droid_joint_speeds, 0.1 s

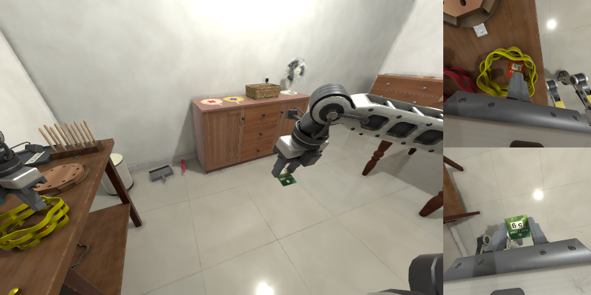R joints 111 88 -96 133 -90 90 49, 345 -330 141, 26 0 -97, -7 -100 -1, 44. L joints 103 38 -117 60 -71 80 -12, 567 320 69, -1 0 -100, -50 -87 0, 0. Torso joints 325. Base. Camera 122 -37 420, 77 -35 -53, -41 -91 0

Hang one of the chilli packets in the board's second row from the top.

[0.00, 0.00, 0.00, 0.00, 0.00, 0.00, 0.00, 0.62, -0.26, -0.01, -0.02, -0.02, -0.07, -0.26, 0.00, 1.00, 0.000, 0.000, 0.000, 0.00]
